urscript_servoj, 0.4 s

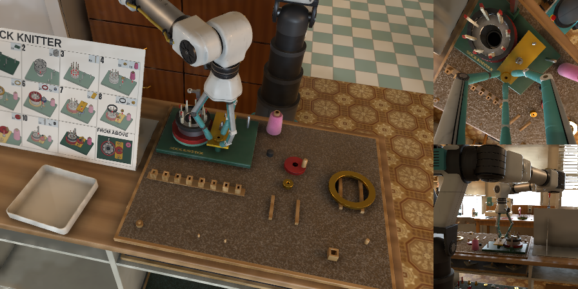R joints 83 39 -91 92 -98 86 132, 526 -126 877, -1 -3 -100, -20 98 -2, 30, tips 0 -21 199, 18 11 199, -19 10 200. Torso joints 372. Base. Camera 1214 7 1583, -68 -13 -72, -23 97 4
servoj([1.4466, 0.6801, -1.5852, 1.6072, -1.7025, 1.4957, 2.3096])
rq_move(212)
set_thumb([0.000, -0.021, 0.199])
set_index([0.018, 0.011, 0.199])
set_middle([-0.019, 0.010, 0.200])
set_torso([0.372])
set_base([0.000, 0.000, 0.0000])

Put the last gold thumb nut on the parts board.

servoj([1.4198, 0.6863, -1.5578, 1.6124, -1.7218, 1.5019, 2.8459])
rq_move(211)
set_index([0.019, 0.011, 0.199])
set_middle([-0.018, 0.010, 0.200])
